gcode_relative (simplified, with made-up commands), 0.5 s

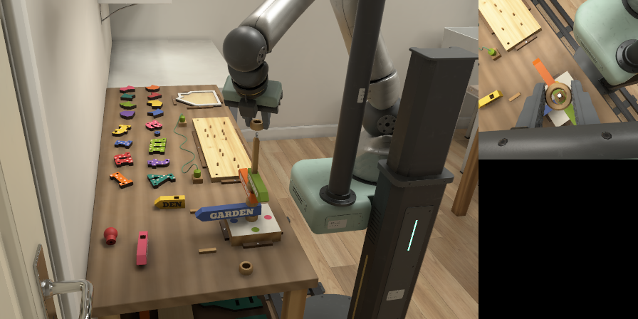R -51 362 291, 47 -28 -84, -50 -87 1, 29. Base. Camera -915 607 679, 86 -21 -48, -21 -98 4

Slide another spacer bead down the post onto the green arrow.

G91 G1 X1.4 Y-0.7 Z-30.4 A0.6 B0.4 C0.4 S0.2
